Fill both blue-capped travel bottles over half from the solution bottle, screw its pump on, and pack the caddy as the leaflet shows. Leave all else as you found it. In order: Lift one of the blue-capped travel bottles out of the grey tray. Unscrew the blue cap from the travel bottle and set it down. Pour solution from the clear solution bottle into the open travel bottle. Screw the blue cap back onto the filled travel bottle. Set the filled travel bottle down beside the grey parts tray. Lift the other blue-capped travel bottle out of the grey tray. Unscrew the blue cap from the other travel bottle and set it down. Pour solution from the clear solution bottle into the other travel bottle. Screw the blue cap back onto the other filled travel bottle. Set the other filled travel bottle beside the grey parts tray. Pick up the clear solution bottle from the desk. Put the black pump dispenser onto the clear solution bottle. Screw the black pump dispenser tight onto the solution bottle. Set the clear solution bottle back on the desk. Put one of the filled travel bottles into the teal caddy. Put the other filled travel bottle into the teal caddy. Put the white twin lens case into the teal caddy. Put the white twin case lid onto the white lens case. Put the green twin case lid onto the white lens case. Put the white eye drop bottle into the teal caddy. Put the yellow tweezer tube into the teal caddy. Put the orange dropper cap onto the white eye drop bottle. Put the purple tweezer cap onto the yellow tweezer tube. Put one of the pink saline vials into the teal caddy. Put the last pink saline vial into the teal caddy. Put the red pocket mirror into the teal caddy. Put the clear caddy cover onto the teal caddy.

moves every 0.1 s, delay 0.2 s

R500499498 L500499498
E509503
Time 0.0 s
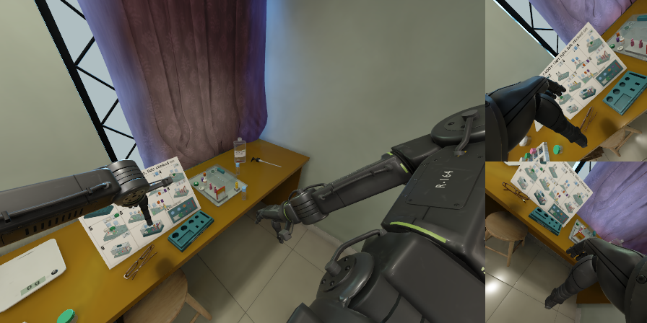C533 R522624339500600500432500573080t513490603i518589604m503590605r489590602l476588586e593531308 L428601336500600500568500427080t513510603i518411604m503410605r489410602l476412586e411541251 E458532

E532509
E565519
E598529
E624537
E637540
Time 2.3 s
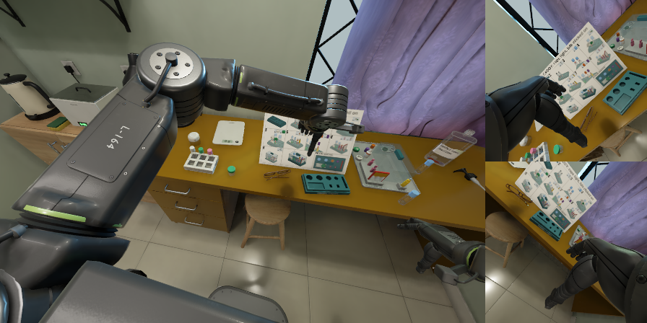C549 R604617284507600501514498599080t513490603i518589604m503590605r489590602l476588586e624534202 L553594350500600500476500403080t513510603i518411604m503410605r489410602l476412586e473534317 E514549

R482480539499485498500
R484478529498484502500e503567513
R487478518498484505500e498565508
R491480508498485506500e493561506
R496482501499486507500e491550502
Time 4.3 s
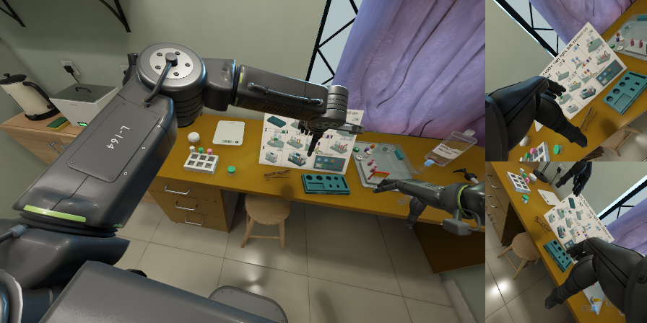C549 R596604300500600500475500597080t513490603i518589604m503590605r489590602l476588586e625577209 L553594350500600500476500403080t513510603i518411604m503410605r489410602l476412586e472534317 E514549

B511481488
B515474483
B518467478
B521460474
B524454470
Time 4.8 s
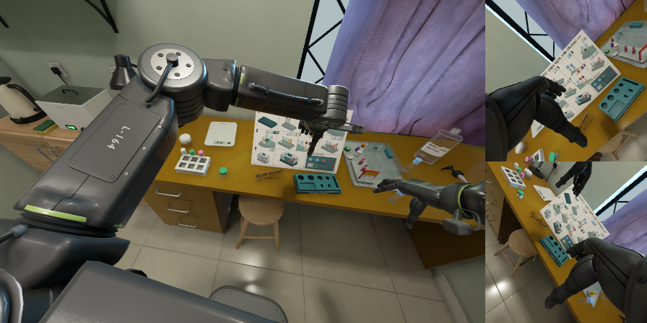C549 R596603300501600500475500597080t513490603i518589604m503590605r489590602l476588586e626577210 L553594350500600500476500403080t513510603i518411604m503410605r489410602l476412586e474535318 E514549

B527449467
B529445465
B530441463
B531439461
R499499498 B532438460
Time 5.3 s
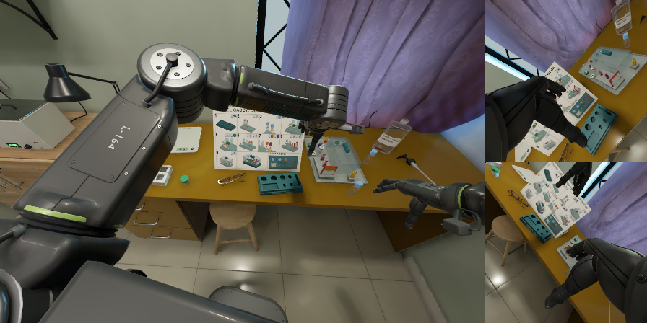C549 R596604300500600500475500597080t513490603i518589604m503590605r489590602l476588586e629577208 L553594350500600500476500403080t513510603i518411604m503410605r489410602l476412586e478535318 E514549

B532438460
B531439460
B530442462
B529445464
B527449467
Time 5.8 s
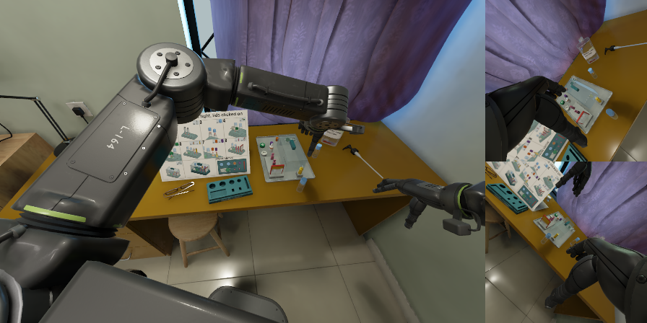C549 R596604300500600500475500597080t513490603i518589604m503590605r489590602l476588586e625577209 L553594350500600500476500403080t513510603i518411604m503410605r489410602l476412586e472534317 E514549

B525453470
B522459473
B519466477
B515473482
B511480487
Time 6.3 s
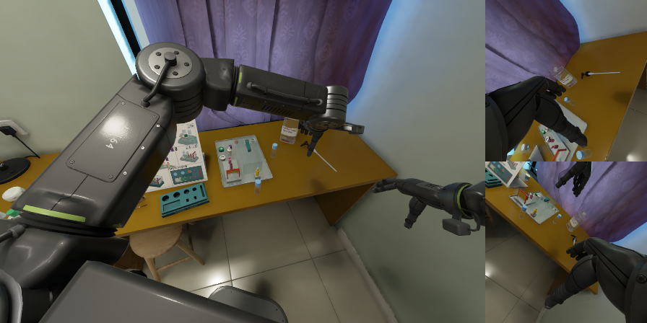C549 R595604300500600500475500597080t513490603i518589604m503590605r489590602l476588586e626577209 L552594350500600500476500403080t513510603i518411604m503410605r489410602l476412586e474534318 E514549

B506488492
hold
hold
hold
hold
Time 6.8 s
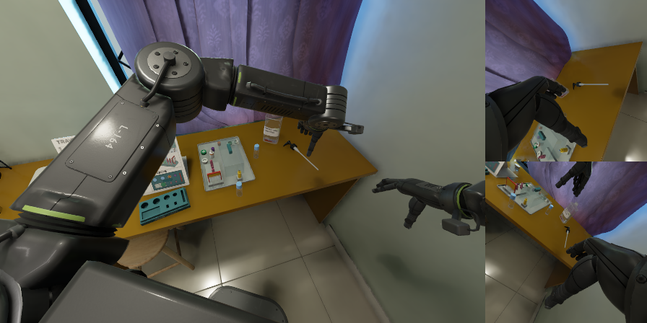C549 R595604300500600500475500597080t513490603i518589604m503590605r489590602l476588586e624577209 L552594350500600500476500403080t513510603i518411604m503410605r489410602l476412586e471534317 E514549

hold
hold
hold
hold
hold
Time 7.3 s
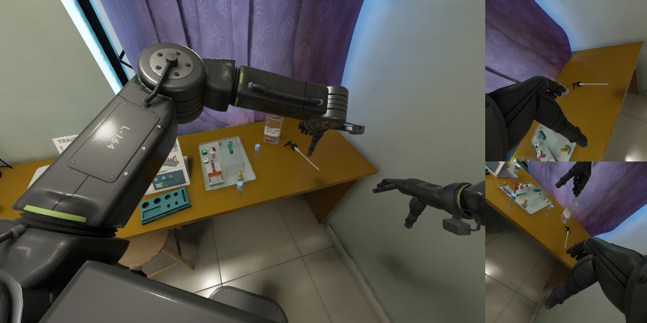C549 R596604300500600500475500597080t513490603i518589604m503590605r489590602l476588586e625577209 L553594350500600500476500403080t513510603i518411604m503410605r489410602l476412586e472534317 E514549

hold
hold
hold
R499502499 L499502499
R498509499e500509501 L498509499e501510500
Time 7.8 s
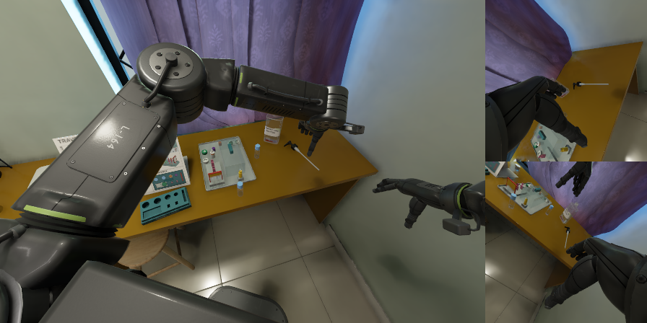C549 R596604300500600500475500597080t513490603i518589604m503590605r489590602l476588586e625577209 L553594350500600500476500403080t513510603i518411604m503410605r489410602l476412586e472534317 E514549

R498517499e500518501 L498517499e501519500
R499521499e500524501 L498522499e501524500
R500519499e500522501 L499519500e501522500
R499512499e500514501 L499512499e501515499
hold
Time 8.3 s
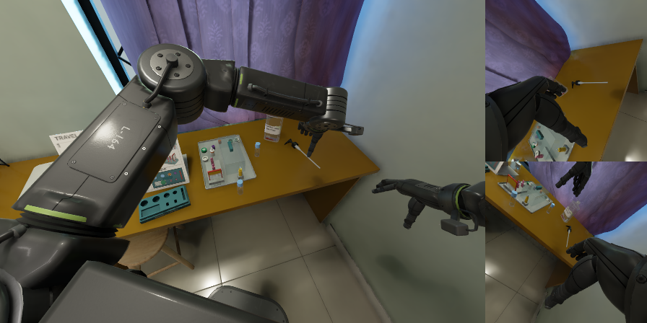C549 R596604300500600500475500597080t513490603i518589604m503590605r489590602l476588586e625577209 L553595350500600500476500403080t513510603i518411604m503410605r489410602l476412586e473535317 E514549

hold
hold
R499500499
hold
hold
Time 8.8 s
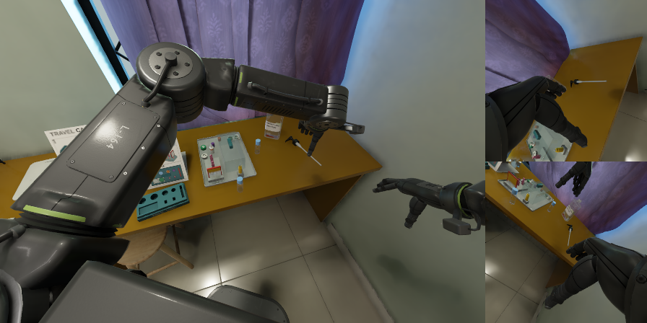C549 R596603300500600500475500597080t513490603i518589604m503590605r489590602l476588586e625577210 L553594350500600500476500403080t513510603i518411604m503410605r489410602l476412586e472534317 E514549

hold
Li501500500r500511501l500503502
Li502500500m501500500r500539494l501520506
Lm502500500r501551474l505547495
Lr502539458l506550470
Lr502517462l504531461
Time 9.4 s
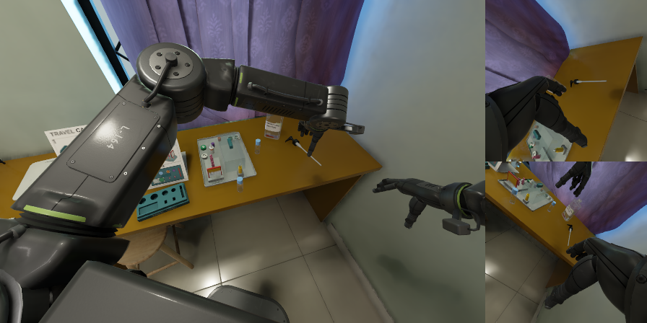C549 R596604300500600500475500597080t513490603i518589604m503590605r489590602l476588586e625577209 L553594350500600500476500403080t513510603i519411604m504410605r489438600l477426591e472534317 E514549

Lr500503479l501507471
Lr500501493
Lt500499500i500503501m500501500r500500498l500499496
L489506499500503500500t500494501i500509501m500507500
L476514499500508500500t500488501i500514501m500512500
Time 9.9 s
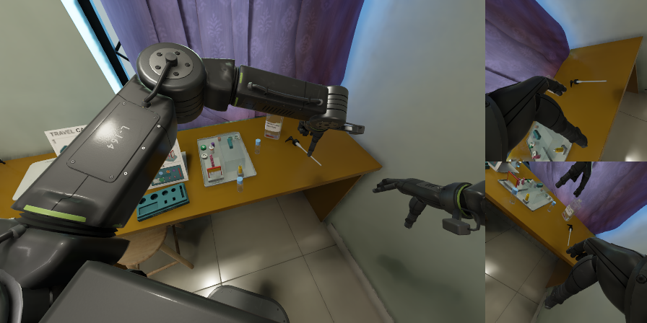C549 R596604300500600500475500597080t513490603i518589604m503590605r489590602l476588586e625577209 L553594350500600500476500403080t513510603i520412604m505411605r491466556l482467551e472534317 E514549

L460525500500514500500t500485501i500512500m500512500
L446533500500519500500t500487500i500511500m500512500e442512512
L438539499500522500500t500488500i500510500m500512500e435516509
L434542497499523500500t500494500i500504500m500505500e432518504
L434543497499523500500t500495500i500503500m500505500e432519498
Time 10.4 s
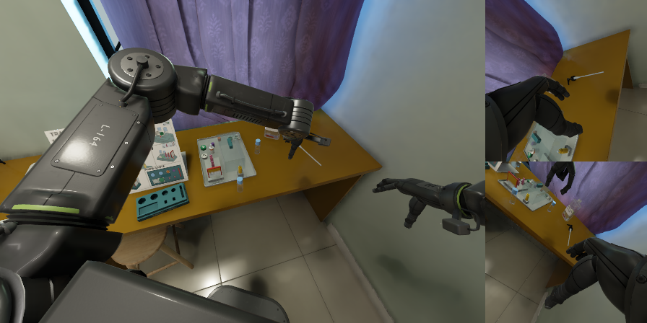C549 R596604300500600500475500597080t513490603i518589604m503590605r489590602l476588586e625577209 L536606350500600501456501410049t513492605i520431606m505429605r491466556l482467550e453538321 E514549

L434544498499523500500t500493499i500503499m500503499r500500499e436519493
L435543498500523500500t500501500i500501500m500501500e442518489
L437541498500522500500t500501500m500501500e447517486
L447537498499518500500t500502500e456520486
L462532499499513500500
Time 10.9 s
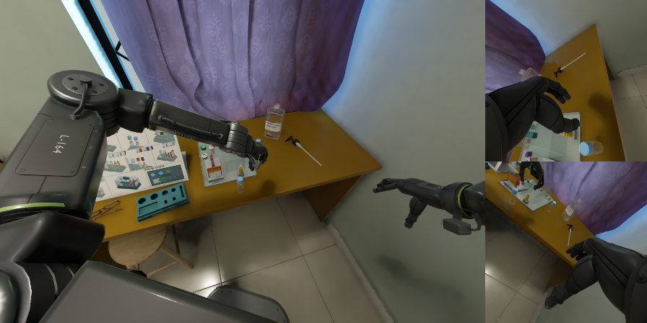C549 R596603300500600500475500597080t513490603i518589604m503590605r489590602l476588586e625577209 L510623349500600501429500429040t513486604i520434605m505433605r491466555l482467550e430545320 E514549

L478522499500508500500i500501500
L490511499
L497503499500501500500
hold
hold
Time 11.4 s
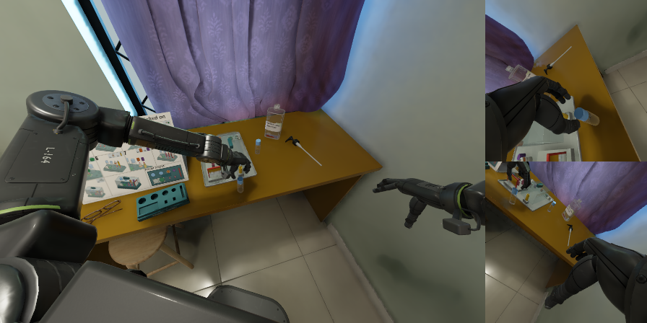C549 R596604300500600500475500597080t513490603i518589604m503590605r489590602l476588586e625577209 L498634349500600500419500442040t513487604i520434606m505434605r491466555l482467550e417551315 E514549

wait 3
L499499499
hold
hold
L500510498
L500520498
L500526498
L500524499
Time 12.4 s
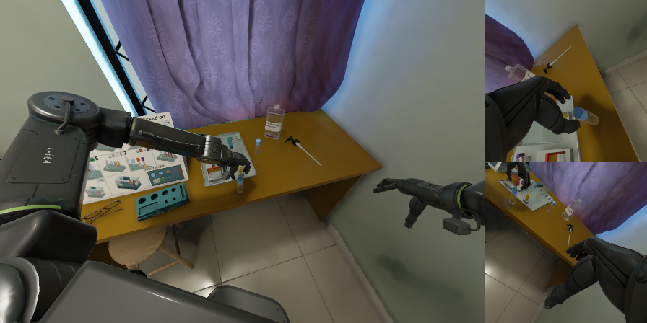C549 R596604300500600500475500597080t513490603i518589604m503590605r489590602l476588586e625577209 L498635349500600500419500441040t513487604i520434606m505434605r491466555l482467550e417552316 E514549

L500516499
L499508499
hold
hold
hold
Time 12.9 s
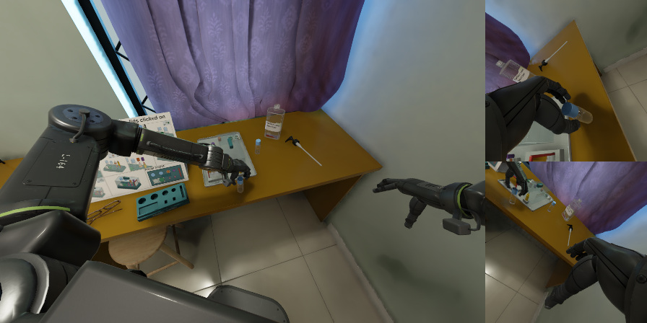C549 R596604300500600500475500597080t513490603i518589604m503590605r489590602l476588586e625577209 L498643349500600500419500441040t513487604i520434606m505434605r491466555l482467550e419559316 E514549

Lt500495500i500506500m500505500
Lt500489500i500512500m500511500
Lt500489500i500513500m500512500
Lt500490500i500506500m500511500
Li500506499m500505500
Lt500498499i500504499m500501499
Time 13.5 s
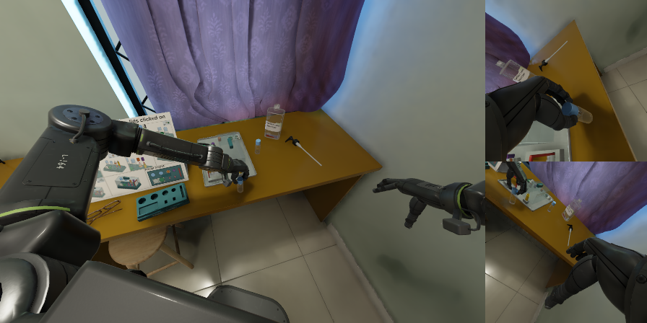C549 R596604300500600500475500597080t513490603i518589604m503590605r489590602l476588586e625577209 L498643349500600500419500441019t513478605i520446606m505446606r491466555l482467550e419559316 E514549

Lt501492497i499507498m500504498r500500499l501500498
Lt501484495i499509497m500507497r500500497
Lt502482495i498509497m500507497l501500498
Lt502482495i498510497m499508497r500500498l501500498
Lr500500498l500500498
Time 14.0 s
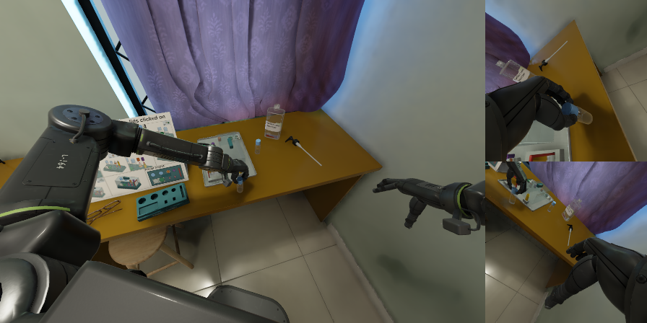C549 R596604300500600500475500597080t513490603i518589604m503590605r489590602l476588586e625577209 L498643349500600500419500441017t512477604i520448605m505447605r492466553l482467548e419559316 E514549

Lr500500498l500500498
Lr500500498l500500498
hold
R494503501500501504500 L500493499r500500498l500499498
R485510507500503512500 L501482498
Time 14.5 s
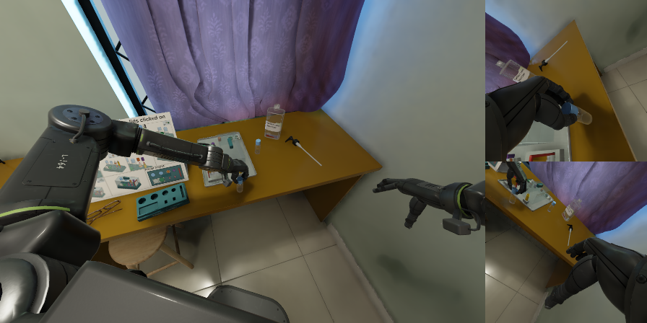C549 R596604300500600500475500597080t513490603i518589604m503590605r489590602l476588586e625577209 L498643349500600500419500441016t513476604i520448606m504447605r492466550l482467545e419559316 E514549

R472519514501505523500 L505470492499501498500
R460527520501506532500 L512462483497503496500r500499499l500499499e498474499
R450531524500507538500 L518459475495504494500
R444532526500508541500 L522460470494505493500
R440532527499508541500 L521466470495505494500
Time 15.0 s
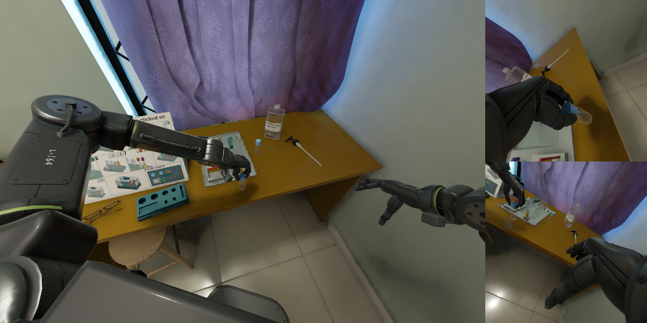C549 R585611306472596501482494598080t513490603i518589604m503590605r489590602l476588586e622586212 L501633345503600498418502443016t513476604i520448606m504447605r492466548l482465544e417554315 E514549

R437531527498508539500 L517473475496505495500r500499499
R435528527497507537500 L512482482497503496500
R433526527497506536500
R432523526496505535500
R430521525495505533500 L500499498
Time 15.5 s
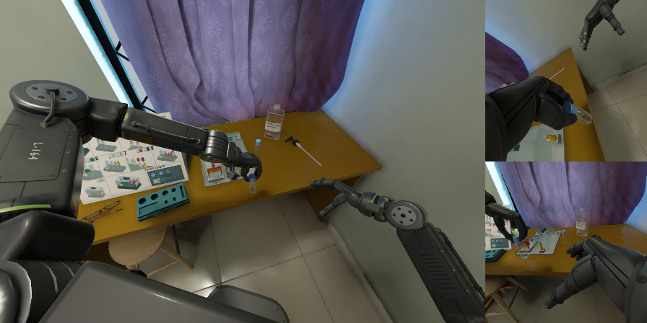C549 R553625319419559504499492600080t513490603i518589604m503590605r489590602l476588586e600615222 L509620335511599492415505448016t513476604i520448606m504447605r492465547l482465543e417547315 E514549

R430518523494504531500
R431516521494503528500
R439512518494502524500
R450509515495502519500e461511516
R466505509496502513500e478505512
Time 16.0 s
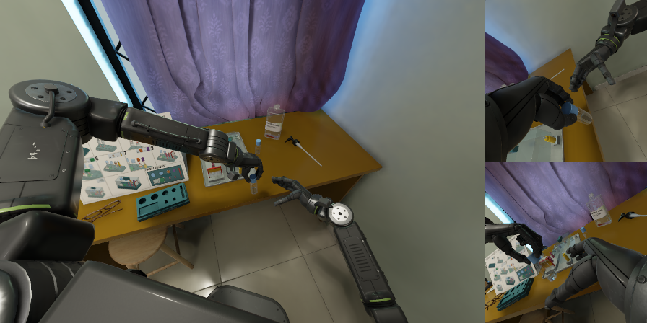C549 R526631329402520504504501600080t513490603i518589604m503590605r489590602l476588586e580626229 L509620334511599492415505448016t513476604i520448606m504447605r492465547l482465543e417546315 E514549

R483503504e491502507
Re498500503
hold
hold
R500499499
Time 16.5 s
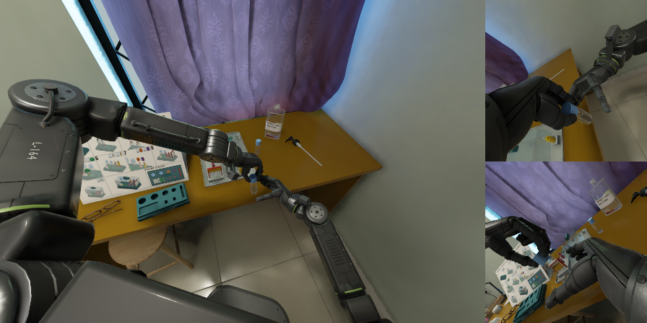C549 R514632332400505505506506600080t513490603i518589604m503590605r489590602l476588586e570628233 L509620334511599491415505448016t513476604i520448606m504447605r492465547l482465543e417546315 E514549

B502500497
B508502487
B517503474
B527504461
B535505449
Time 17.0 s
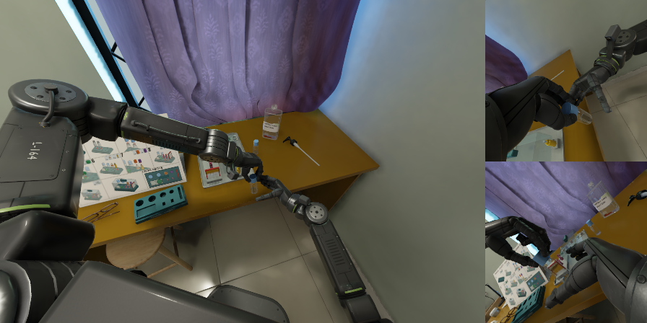C549 R515632333400506505506506600080t513490603i518589604m503590605r489590602l476588586e570628234 L509620335511599492415505448016t513476604i520448606m504447605r492465547l482465543e417546314 E514549

B541507439
B545507432
B549507427
B550506425
B550506426
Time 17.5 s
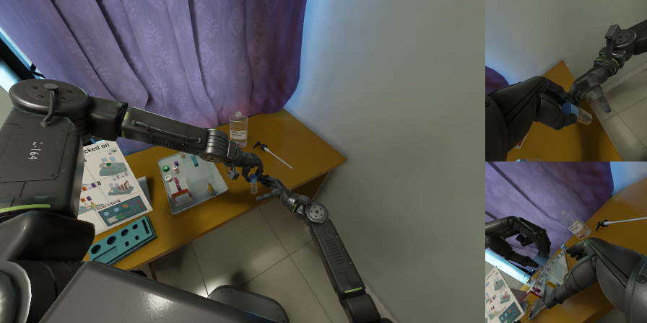C549 R515632333400506505506506600080t513490603i518589604m503590605r489590602l476588586e570628234 L510620335511599491415505448016t513476604i520448606m504447605r492465547l482465543e418546315 E514549

B548506429
B544506435
B538506443
B530505454
B522504466
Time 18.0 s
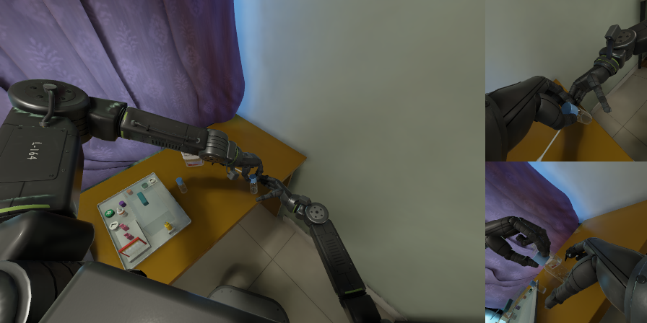C549 R514632332400506505506507600080t513490603i518589604m503590605r489590602l476588586e569628232 L509620334511599491415505448016t513476604i520448606m504447605r492465547l482465543e415546310 E514549

B513502480
hold
hold
hold
hold
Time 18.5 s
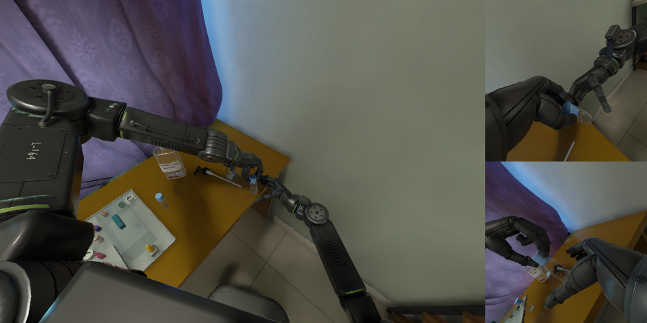C549 R514632332400506505506506600080t513490603i518589604m503590605r489590602l476588586e570628232 L509620334511599492415505448016t513476604i520448606m504447605r492465547l482465543e417546314 E514549

hold
hold
hold
Lt501483494i498511496r499499499
hold
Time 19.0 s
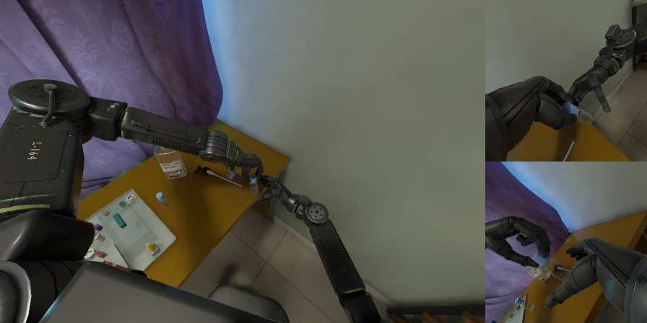C549 R514632332400506505506506600080t513490603i518589604m503590605r489590602l476588586e570628233 L509620334511599491415505448016t513476604i520448606m504447605r492465547l482465543e417546315 E514549

hold
hold
R490500501501500501500e498499505
R479500502e497499509
R473500503501500501500e498498511
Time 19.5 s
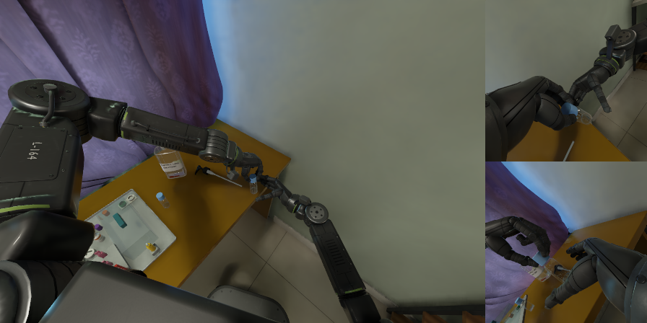C549 R514632332400505505506506600080t513490603i518589604m503590605r489590602l476588586e570628233 L509620334511599491415505448016t512476604i520448605m504447605r491464547l482465543e417546315 E514549

R474500502501500501500e501498511
R477500501e503497511
R478500500e503497511
R479501500e499498510
R480500500
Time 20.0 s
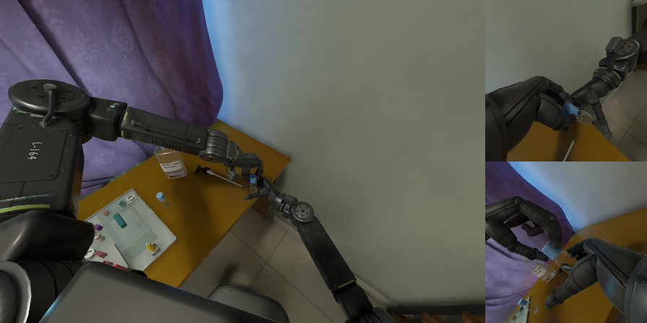C549 R503632334400504505506505600080t513490603i518589604m503590605r489590602l476588586e570627237 L509620334511599491415505448016t512476604i520448605m504447605r491464547l482465543e418546315 E514549

R487500500 Lt503483495
hold
hold
R500499499
hold
